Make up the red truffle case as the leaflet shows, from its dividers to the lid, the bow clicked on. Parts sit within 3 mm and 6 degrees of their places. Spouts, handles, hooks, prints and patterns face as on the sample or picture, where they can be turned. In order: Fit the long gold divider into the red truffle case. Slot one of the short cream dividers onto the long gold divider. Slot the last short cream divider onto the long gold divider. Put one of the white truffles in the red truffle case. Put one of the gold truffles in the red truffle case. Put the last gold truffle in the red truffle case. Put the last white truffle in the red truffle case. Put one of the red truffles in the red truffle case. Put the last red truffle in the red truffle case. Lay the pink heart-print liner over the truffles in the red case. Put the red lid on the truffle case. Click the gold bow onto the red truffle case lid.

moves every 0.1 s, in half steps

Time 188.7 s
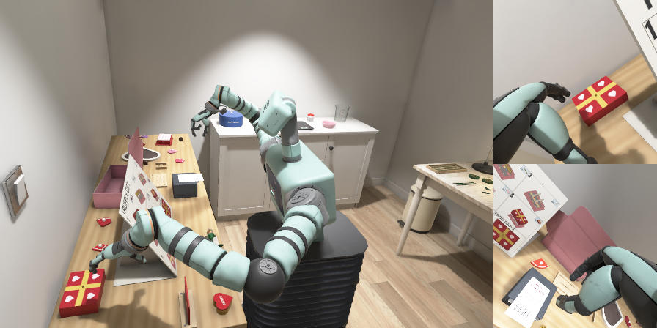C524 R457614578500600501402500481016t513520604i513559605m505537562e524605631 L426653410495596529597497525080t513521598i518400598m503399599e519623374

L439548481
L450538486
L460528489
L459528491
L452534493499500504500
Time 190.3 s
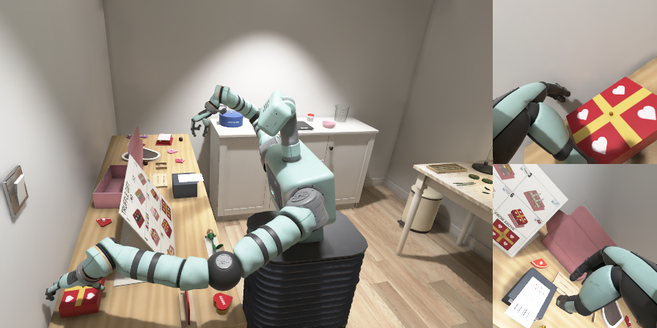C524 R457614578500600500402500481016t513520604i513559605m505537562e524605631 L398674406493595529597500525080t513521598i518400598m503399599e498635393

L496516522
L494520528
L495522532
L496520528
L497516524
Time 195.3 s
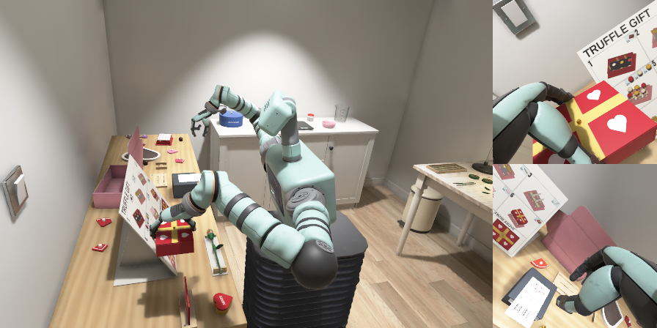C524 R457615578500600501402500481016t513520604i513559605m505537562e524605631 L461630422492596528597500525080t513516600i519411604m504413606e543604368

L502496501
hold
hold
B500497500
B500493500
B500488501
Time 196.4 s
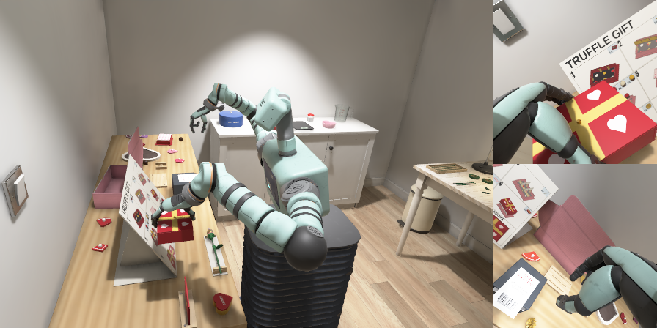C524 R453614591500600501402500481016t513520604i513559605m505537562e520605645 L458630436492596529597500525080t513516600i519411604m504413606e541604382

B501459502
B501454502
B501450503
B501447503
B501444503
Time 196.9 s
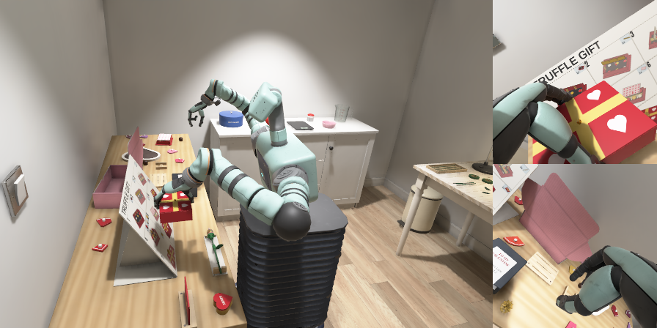C524 R447614615500600501402500480016t513520604i513559605m505537562e513605670 L453630460492596528597500526080t513516600i519411604m504413606e536604407

B501440503
B501437503
B501435503
B502432504
B502431504
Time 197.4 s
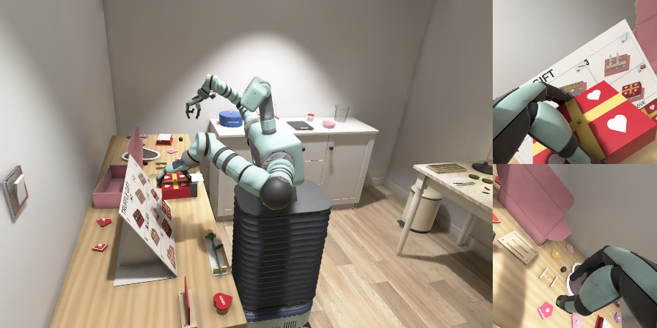C524 R438614648500600501402500478016t513520604i513559605m505537562e504605703 L447630493492596528596500527080t513516600i519411604m504413606e530604441

B501429504
B501428504
B502427504
B502426504
B502426504
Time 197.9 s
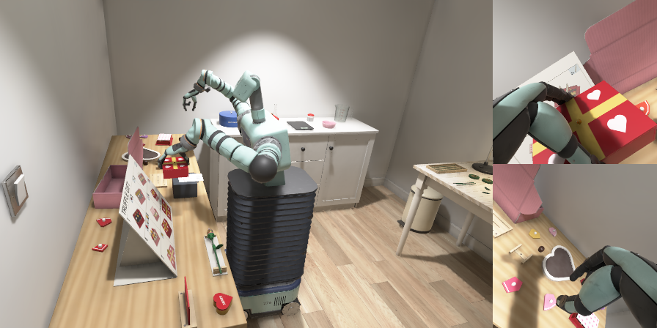C524 R427614685500600501403500477016t513520604i513559605m505537562e492605742 L438630530491596528596500529080t513516600i519411604m504413606e522604480

B501427504
B501428504
B502429504
B502430504
Lt499497501i498507502 B501432503
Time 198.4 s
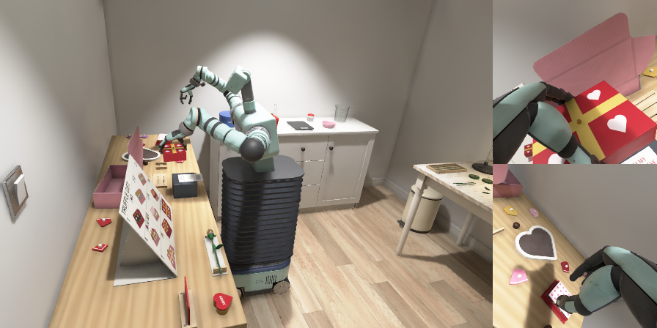C524 R416614722500600500403500475016t513520604i513559605m505537562e480605779 L429630567491596528595500530080t513516600i519411604m504413606e514604518

B501434503
B501436504
B501439504
B501441503
B502445503
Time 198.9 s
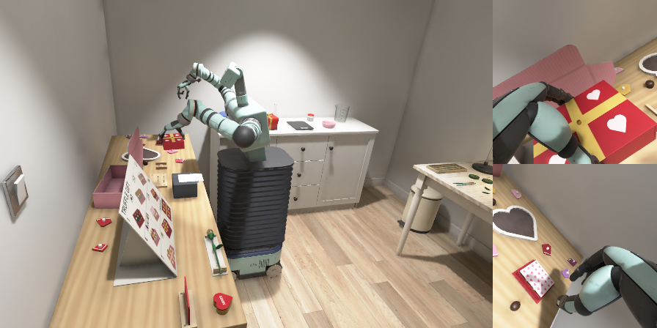C524 R406615755500600500403500474016t513520604i513559605m505537562e469605812 L421630600490596528595500531080t513517600i517412604m504414606e506604551

B501449503
B501453502
B501457502
B501461502
B500465502
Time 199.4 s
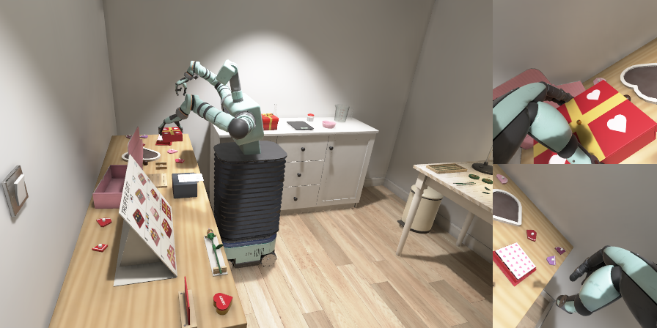C524 R397615778500600500404500473016t513520604i513559605m505537562e460605836 L414630623490596528595500532080t513517600i517412604m504414606e500604575

B500470502
B501475501
B501481501
B500486501
B500490501
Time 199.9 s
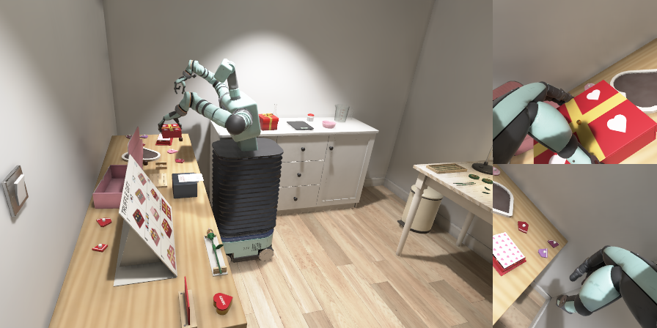C524 R393615790500600500404500473016t513520604i513559605m505537562e456605848 L411630635490596528594500533080t513517600i517412604m504414606e498604588

hold
hold
hold
Li500506502
hold
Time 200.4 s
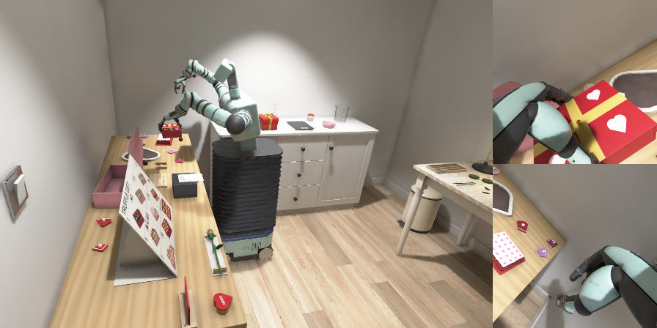C524 R393614790500600501404500473016t513520604i513559605m505537562e455605849 L411630635490596528594500533080t513517600i517411604m504414606e497604589

hold
hold
hold
hold
L496506513
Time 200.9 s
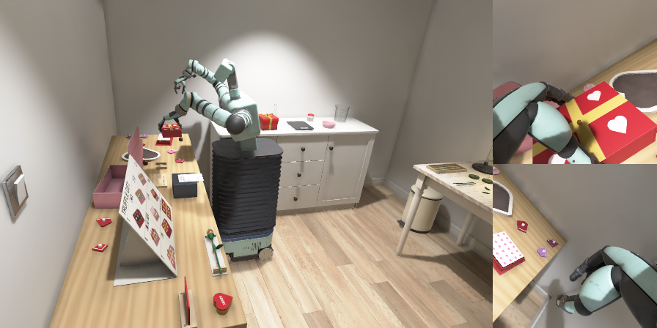C524 R393614790500600501404500473016t513520604i513559605m505537562e455605849 L410630636490596528594500533080t513517600i518411604m504414606e497604589

L490516535500502500500
L481520559502504501500
L472518579503506503500
L469518591501506502500
L467518595502506501500
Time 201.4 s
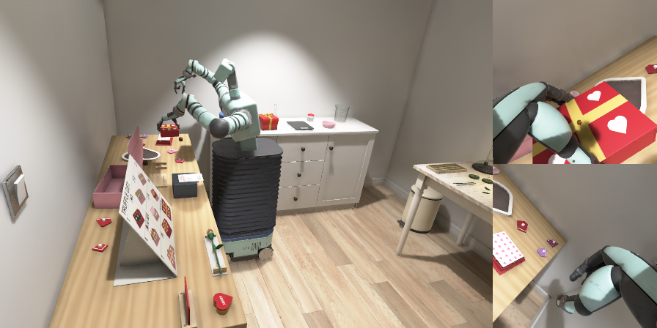C524 R393614790500600501404500473016t513520604i513559605m505537562e455605849 L403636655491595529596501529080t513517600i518411604m504414606e479610591

L467518597504506501500
L469516595503506503500
L469516595503506503500
L469518595503506503500
L469520595503506503500
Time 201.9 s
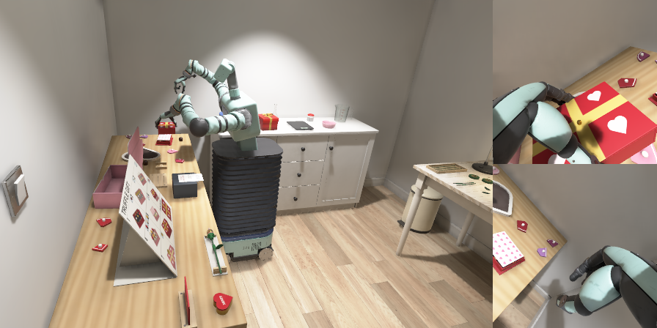C524 R393615790500600501404500473016t513520604i513559605m505537562e455605849 L394642682491594532597501523080t513517600i518411604m504414606e454615605

L468522593504506501500
L468522593502506501500
L470524593503506503500
L470526591e451536578
L471530589503504503500e457536579
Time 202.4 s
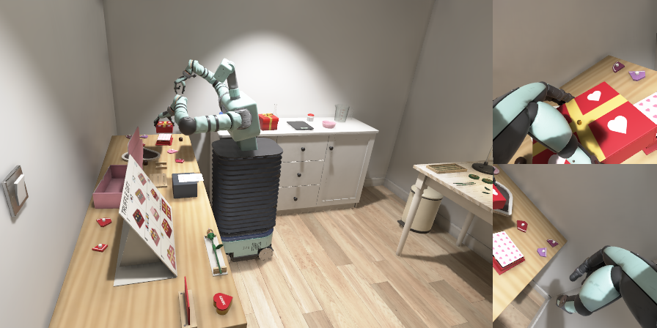C524 R393615791500600501404500473016t513520604i513559605m505537562e455605849 L385649709492594534598501518080t513517600i518411604m504414606e437621626

L471534589503506503500
L472538588
L474540586504504501500
L475546584503504503500
L477552575503502503500
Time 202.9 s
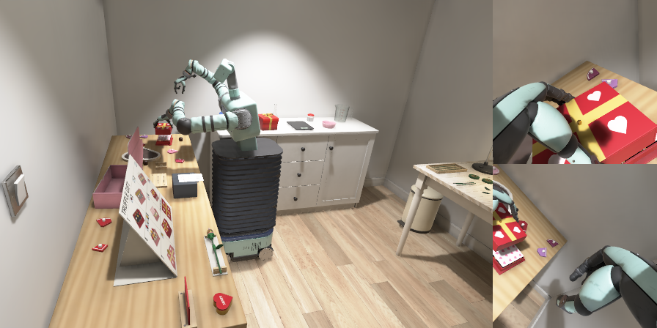C524 R393615791500600501404500473016t513520604i513559605m505537562e455605849 L377662733493593536599502514080t513517600i518411604m504414606e429629649

L483552562
L490542543502502501500
L496530524
L498514508
L500502500
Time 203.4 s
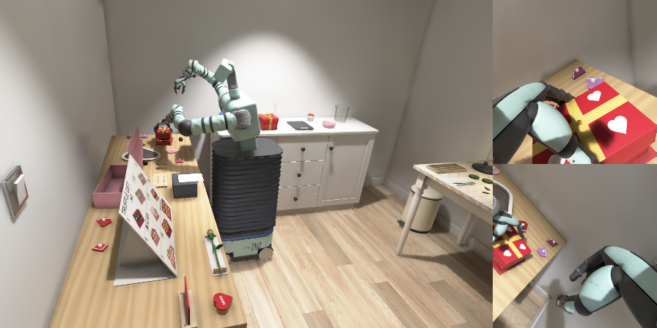C524 R393615790500600500404500473016t513520604i513559605m505537562e455605849 L374671742493593537599502513080t513517600i518411604m504414606e429635660

hold
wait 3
L501496496
Lt500495502i500505502m500505501
L503496497
hold
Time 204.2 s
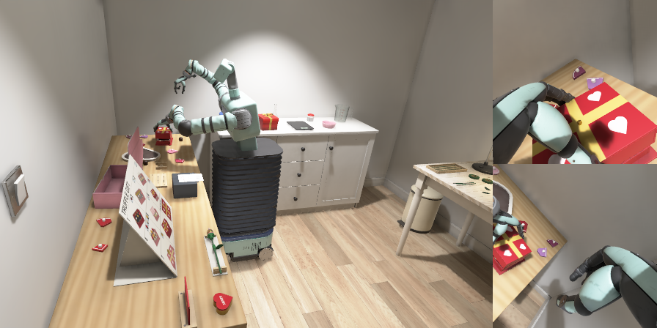C524 R393615790500600500404500473016t513520604i513559605m505537562e455605849 L374671742493593537599502513080t513517600i518411604m503414606e429635659

hold
hold
L502500499502500501500
L502506499504498501500
L504508499503498503500
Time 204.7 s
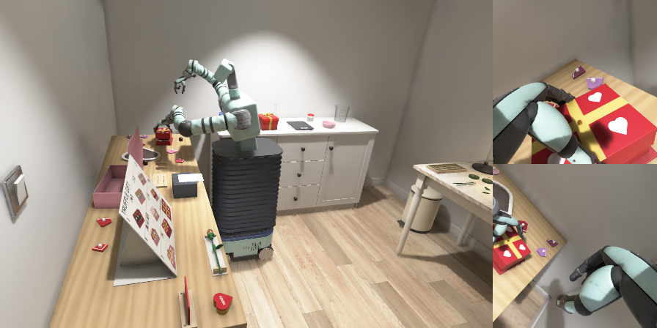C524 R393615790500600500404500473016t513520604i513559605m505537562e455605849 L374672742493592538599502514080t513517600i519412604m503414606e429636659

L504508499503500503500
L502508499506500502500
L502508499
L502508499
L502506499
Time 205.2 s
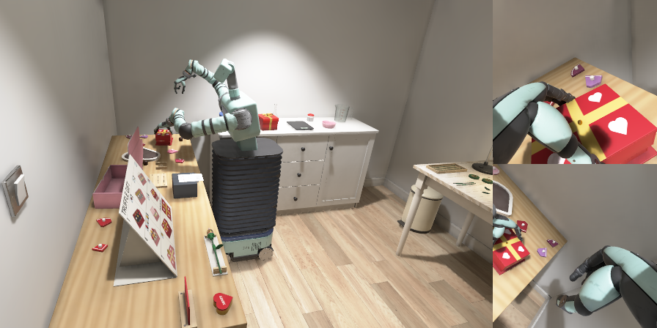C524 R393615790500600500404500473016t513520604i513559605m505537562e455605849 L374675742491591541599503514080t513517600i519412604m503414606e430639658

L502506499
L502508499
L502508499
L502508499
L502510499
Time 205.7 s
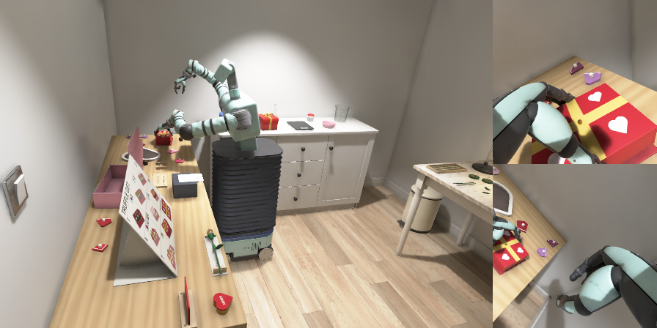C524 R393614790500600500404500473016t513520604i513559605m505537562e455605849 L374678742491591541599503514080t514517600i519411604m503414606e430641658

L502510499
L502510499t498495501m501505500
L502510499
L502510501
L504510501
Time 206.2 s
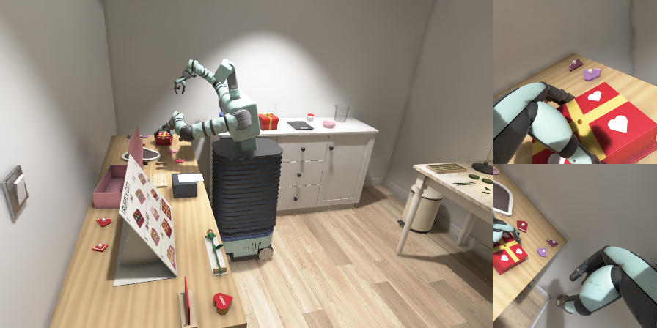C524 R393615790500600500404500473016t513520604i513559605m505537562e455605849 L374681742491591541599503514080t514516600i519412604m504414606e431643658

L504510499
hold
L502502499
L502498501
hold
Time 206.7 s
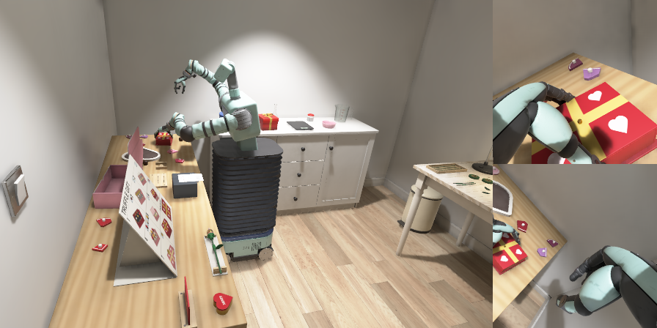C524 R393615790500600500404500473016t513520604i513559605m505537562e455605849 L374681742491591541599504514080t513516600i519411604m504414606e431643658

L502498499
Le498494501
hold
hold
L502496499500500500500
hold
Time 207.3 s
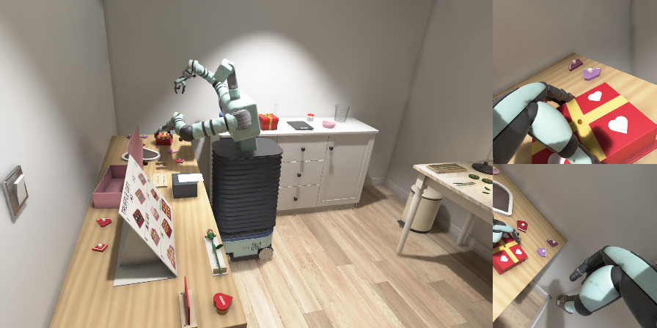C524 R393615790500600500404500473016t513520604i513559605m505537562e455605849 L374681742490591541599504514080t513516600i519411604m504414606e431642658

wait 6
Lt500496501i499504501m500504500
Lt499498500i499502500m500502500
Lt500501500i500499500m500499500
Lt500501500
Lt498501499i500498499m500498499
Lt502502499i500497499m500497499
Lt500503498i500495497m500496498
Lt499504498i500495497
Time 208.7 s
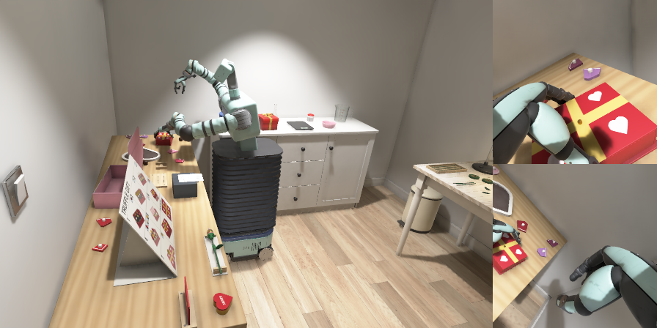C524 R393615790500600500404500473016t513520604i513559605m505537562e455605849 L374681742491591541599504514080t514521597i519408603m504410605e431642658

Lt499502498
Lt500499500i500494496m500494497
L502494499t502497501i499494496m500494497
L502482499t501496503i499495497
L502468499i499496497
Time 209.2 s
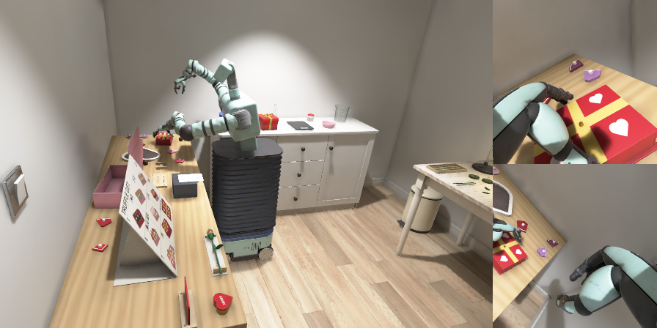C524 R393615790500600500404500473016t513520604i513559605m505537562e455605849 L374679742491591541599504514080t514520598i518406602m504403601e430642658

L504460493i500497497m500499499
L507458483t499499500
L511458460498500499500t499500500
L517460432496500499500
L522464413496500499500e509476422
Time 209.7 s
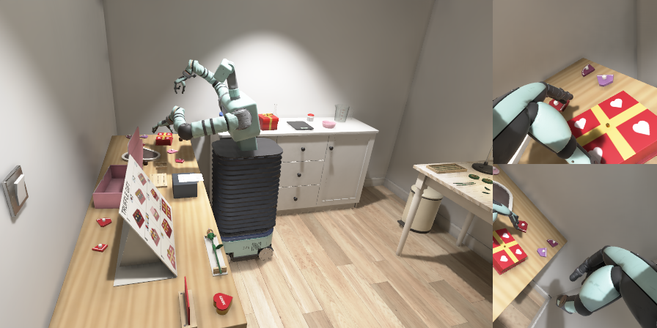C524 R393615791500600500404500473016t513520604i513559605m505537562e455605849 L377669731491592539599504514080t513519599i518406602m504403600e430637649

L525470401494500498500
L526476397493500496500
L529482396491500495500
L531488396490500497500
L533490397490500497500
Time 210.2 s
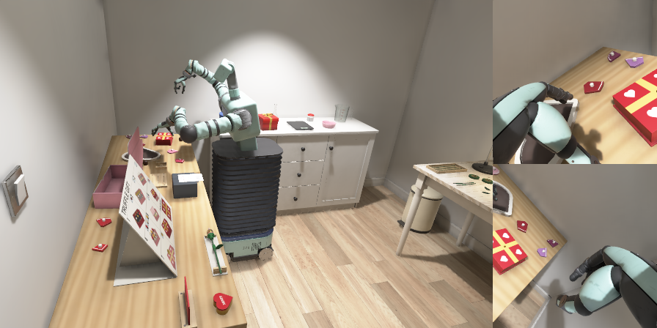C524 R393615790500600500404500473016t513520604i513559605m505537562e455605849 L384664703492594533599503514080t513519599i518406602m504403600e438632625

L535492396491498495500
L539494397491498495500
L543498398490500497500
L545500398490500497500
L546502401491498495500
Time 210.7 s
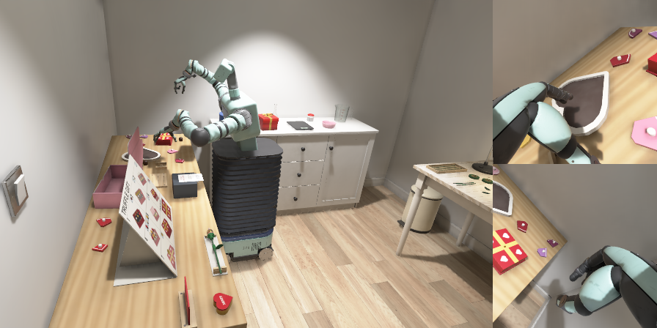C524 R393615790500600500404500473016t513520604i513559605m505537562e455605849 L395664675494597525599502515080t513519599i518406602m504403600e455627604

L550502402490498497500
L553502405490500497500
L557504408491500495500
L559506408491498495500
L562508411490498497500
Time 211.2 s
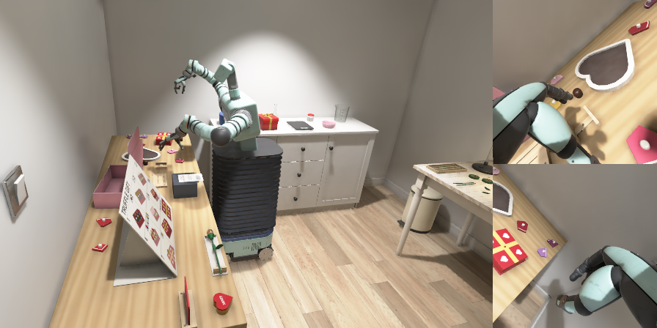C524 R393614790500600500404500473016t513520604i513559605m505537562e455605849 L410665649496599516599501516080t513519599i518406602m504403600e481620590

L565508414490500497500
L567508417490500497500
L568512419490498497500
L570512420490498497500
L573514423490500497500
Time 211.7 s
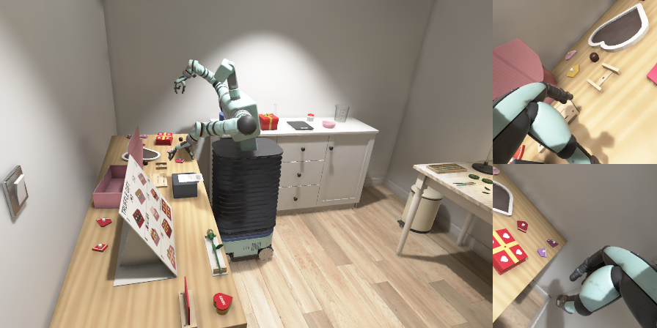C524 R393614790500600500404500473016t513520604i513559605m505537562e455605849 L428669626498600508599501517080t513519599i518406602m504403600e510603589

L575516425490500497500
L571520431491498495500
L567522438493498496500e545454533
L553522452494498498500
L533522470496500499500
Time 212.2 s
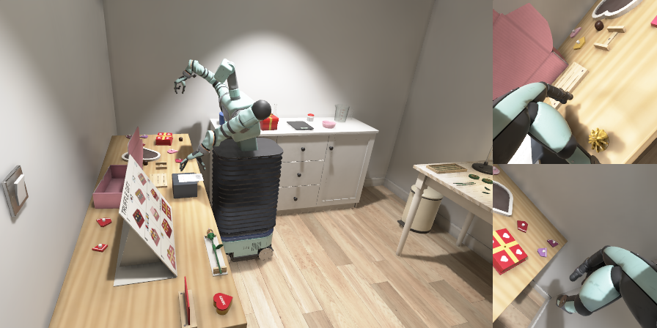C524 R393614790500600500404500473016t513520604i513559605m505537562e455605849 L445675610500600501598500518080t513519599i518406602m504403600e525587598

L516514486
hold
L502498501
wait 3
L501498502
hold
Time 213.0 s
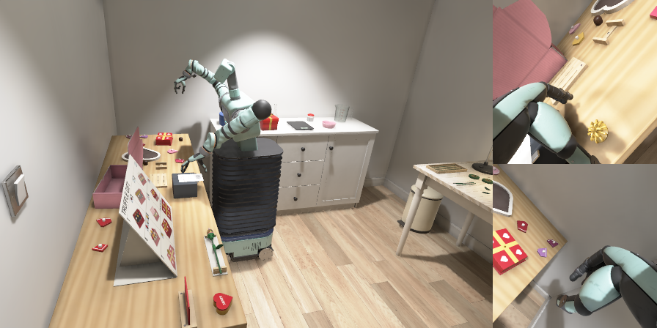C524 R393614790500600501404500473016t513520604i513559605m505537562e455605849 L446677609500600501599500517080t513519599i518406602m504403600e526587599

L501498502
hold
hold
L500500500t500498501i500499500m500500501
L500502500t500492504i500512503m500506504
L502504501t500488505i500517503m500511504
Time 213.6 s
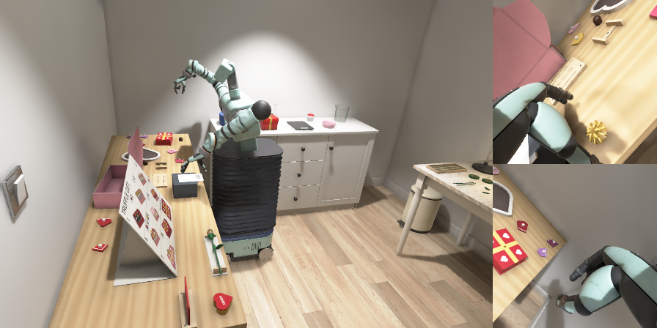C524 R393614790500600501404500473016t513520604i513559605m505537562e455605849 L446677609500600501599500517080t513517600i518408603m504404602e525588598

L502506501t500488504i500513502m500512503
L502508499498498501500t500488502i500507500m500511501
L504508499i500506500m500510501
L504508501t500497500i500506500m500512500
L502510501i500507500m500513500
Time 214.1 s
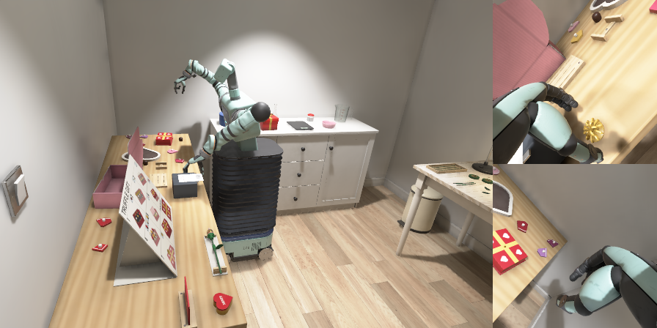C524 R393614790500600501404500473016t513520604i513559605m505537562e455605849 L446680609500600499598500518065t513501604i518426605m504422605e525590597

L502510501t500495500i500506500m500505500
L502510501t500489500m500505500
L502508501t500496500m500501500
L502508501t500493500i500506500m500504500
L502510501t500497500i500500501m500502500
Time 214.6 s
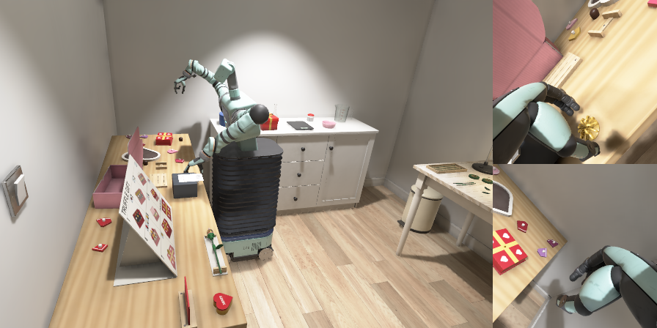C524 R393614790500600501404500473016t513520604i513559605m505537562e455605849 L446683609500600499598500518050t513494604i518432605m504430605e523592595

L502508501t500495500i500502500
L502506499t500489500i500504500m500504500
L502506501t500499500i500498500m499500500
L502506501t500501500i500497500
L502504501m500498500
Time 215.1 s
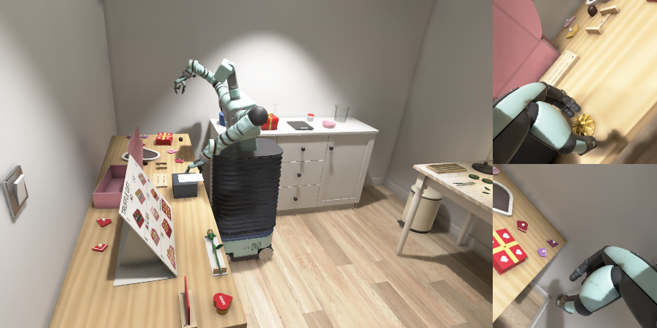C524 R393614790500600501404500473016t513520604i513559605m505537562e455605849 L446686609500600500598500518043t513488605i518433605m503432605e522594594

hold
hold
hold
Lt500495500i500505500m500505500
hold
Lt500495500i500505500
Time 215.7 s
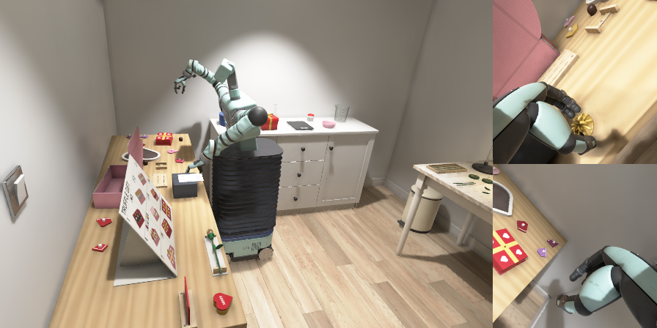C524 R393614790500600501404500473016t513520604i513559605m505537562e455605849 L446686609500600500598500518038t513486605i518436605m504436605e522594594

Lt500496500i500505500m500504500
Lt500496500i500505500m500504500
Lt500496500i500505500m500504500
Lt500496500i500505500m500504500
Lt500501500i501500500m500504501
Lt500498499i500501499m500499500
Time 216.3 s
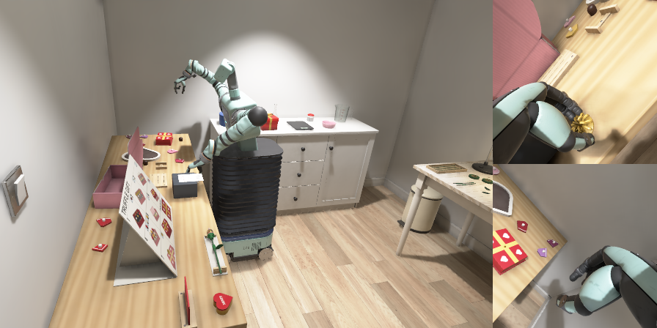C524 R393614790500600501404500473016t513520604i513559605m505537562e455605849 L446686609500600499598500518029t513483605i518441606m504441605e522594594

Lt500493499i500504499m500500499
Lt501487497i499508498m500502498
Lt501485497i499510498m500504499
L500488500
L497470503500502500500m500504499
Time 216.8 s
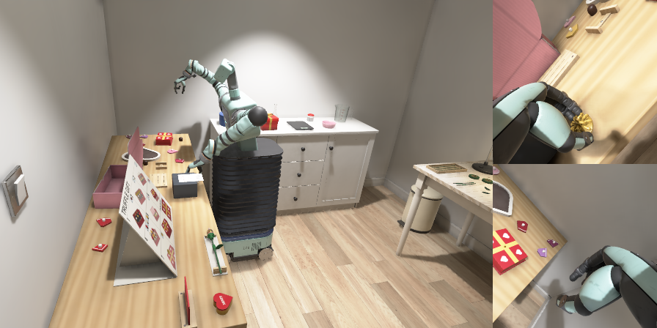C524 R393614790500600501404500473016t513520604i513559605m505537562e455605849 L446686609500600500598500518027t513481604i517442605m504441605e522593594

L484456514500506500500
L458450530500514500500
L438452545500520500500
L425462554500524500500
L420470557502528501500
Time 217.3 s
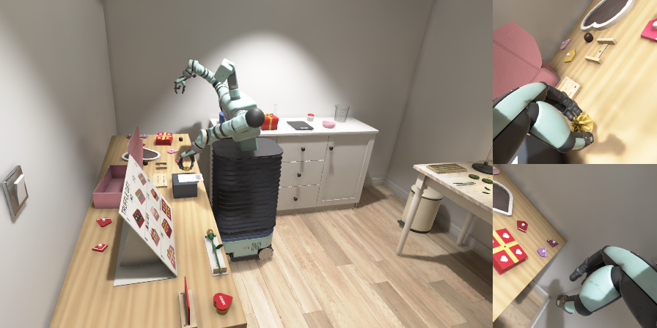C524 R393614790500600501404500473016t513520604i513559605m505537562e455605849 L433674618500600499600500504027t513481604i517442605m503441605e517597592

L419474560502530501500
L422478565499528502500
L423482568499528502500e405556490
L424484570501530502500
L428484573502530501500
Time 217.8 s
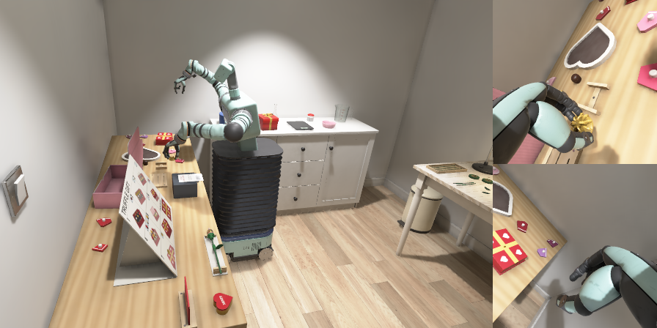C524 R393614790500600501404500473016t513520604i513559605m505537562e455605849 L411669636500600499597500475027t513481604i517442605m503441605e493614588

L433488577500530500500
L434490579499530502500
L440490583501532502500
L443490584501532502500
L449492587499532502500
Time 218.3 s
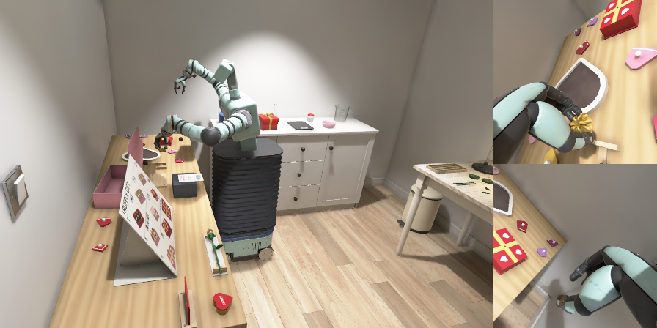C524 R393614790500600501404500473016t513520604i513559605m505537562e455605849 L392667659500600500585499448027t513481604i517442605m503441605e466623596

L454494591499532502500
L458496592501530502500
L463496596502530501500
L469498597502532501500
L475498599501532502500
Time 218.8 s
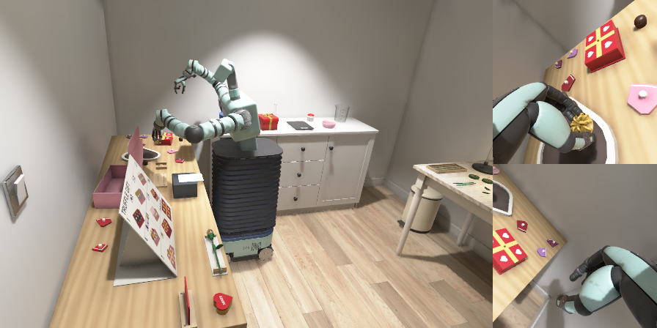C524 R393615790500600501404500473016t513520604i513559605m505537562e455605849 L381667685501600500565499424027t513481604i517442605m503441605e445627614

L478498600501530502500
L485500600499530502500
L489502601499530502500
L491502601501530502500
L495504600502528501500
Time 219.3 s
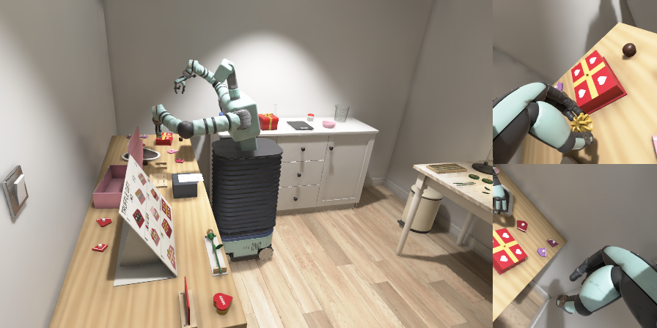C524 R393615791500600501404500473016t513520604i513559605m505537562e455605849 L376668714500600499540499408027t513481604i517442605m503441605e432630638

L499506601502528501500
L504508599501528502500
L503510592501526502500
L504512574502520501500
L505512549499512502500
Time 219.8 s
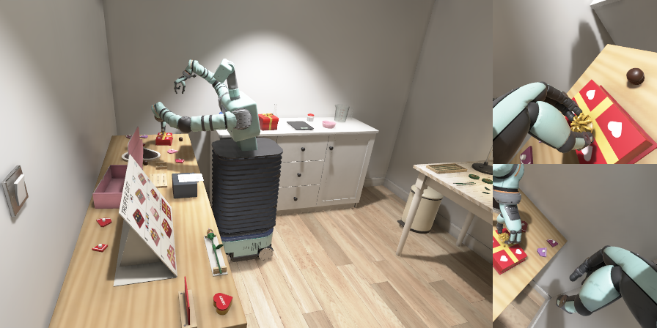C524 R393615791500600500404500473016t513520604i513559605m505537562e455605849 L376671740500600500516500401027t513481604i517442605m503441605e428631664

L503510526499506502500
hold
L502498499502500501500
L503496497
hold
